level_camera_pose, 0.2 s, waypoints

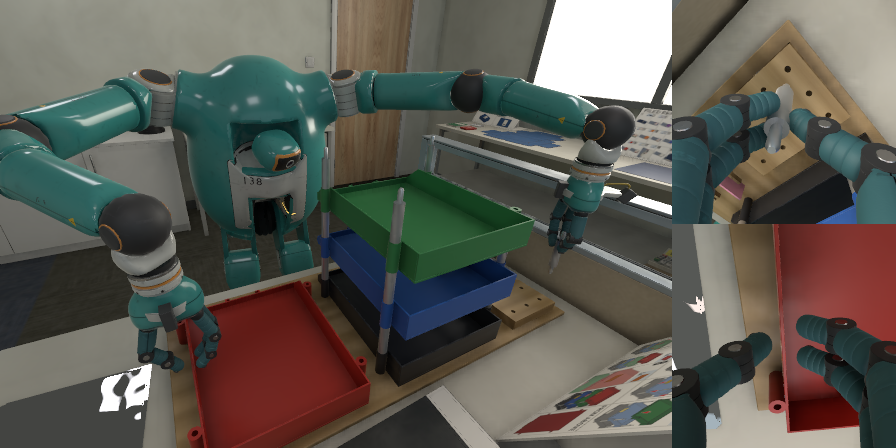R -216 416 349, 6 100 3, 88 -7 46, 16, tips 0 -17 145, 12 16 147, -12 16 146. L 469 336 578, 3 100 5, -30 5 -95, 5, tips 0 11 144, 12 -11 146, -12 -12 146. Base. Camera 516, 1 46 89, 100 -2 0
R446604337506600503588493546016t500500500i500500500m500500500 L617584395503600505470505405005t500500500i500500500m500500500 B500500500

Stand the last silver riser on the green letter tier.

Rt500499500m500501500 L617569395503600505470506405000t500491496i500507497m500507497
